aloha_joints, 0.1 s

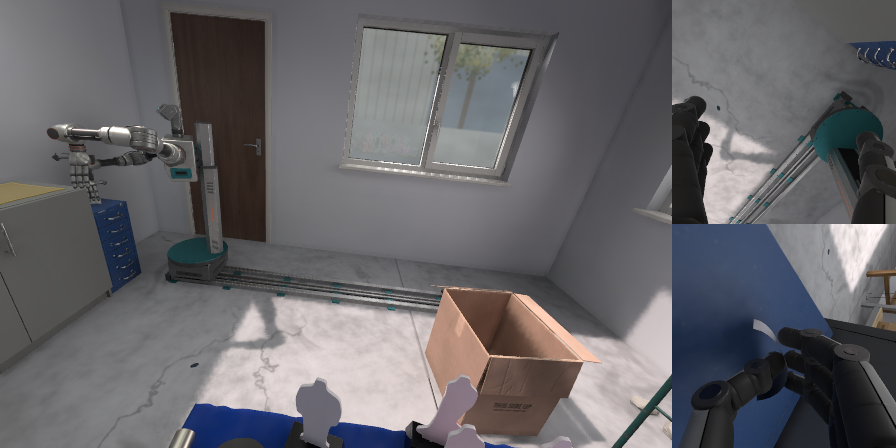R joints 64 32 -72 84 107 -72 -68, 598 -94 665, -23 64 -73, -25 69 68, 0, tips 0 -8 143, 23 4 145, 0 7 146, -23 4 145. L joints -20 112 24 104 -69 88 -68, 442 444 923, 0 0 -100, 0 -100 0, 126, tips 0 76 145, 23 -74 147, 0 -74 147, -23 -74 147. Torso joints 504. Base. Camera -88 2135 1342, -44 -82 -38, -90 43 10
[-0.341, 1.960, 0.422, 1.815, -1.203, 1.534, -1.185, 1.00, 0.000, 0.076, 0.145, 0.023, -0.074, 0.147, 0.000, -0.074, 0.147, -0.023, -0.074, 0.147, 1.113, 0.567, -1.258, 1.466, 1.870, -1.253, -1.189, 0.00, 0.000, -0.008, 0.143, 0.023, 0.004, 0.145, 0.000, 0.007, 0.146, -0.023, 0.004, 0.145, 0.504, 0.000, 0.000, 0.000]

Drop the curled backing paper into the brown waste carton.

[-0.340, 1.959, 0.421, 1.816, -1.204, 1.535, -1.185, 1.00, 0.000, 0.076, 0.145, 0.023, -0.074, 0.147, 0.000, -0.074, 0.147, -0.023, -0.074, 0.147, 1.151, 0.587, -1.252, 1.520, 1.861, -1.277, -1.128, 0.00, 0.000, -0.006, 0.142, 0.023, 0.004, 0.145, 0.000, 0.002, 0.144, -0.023, 0.004, 0.145, 0.504, 0.000, 0.000, 0.000]
